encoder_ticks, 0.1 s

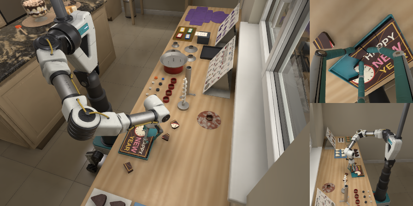R joints 72 43 -103 92 -102 72 33, 429 -177 33, -13 -5 -99, -93 -34 14, 39, tips 0 -27 200, 21 12 199, -23 14 200. Torso joints 468. Base. Camera 703 -763 1002, -25 65 -72, 95 31 -5
2864,2536,872,3097,893,2868,2423,39,0,-27,200,21,12,199,-23,14,200,468,0,0,2048

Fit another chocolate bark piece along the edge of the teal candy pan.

2875,2553,871,3133,868,2844,2456,57,0,-35,200,30,17,199,-31,17,200,469,0,0,2048
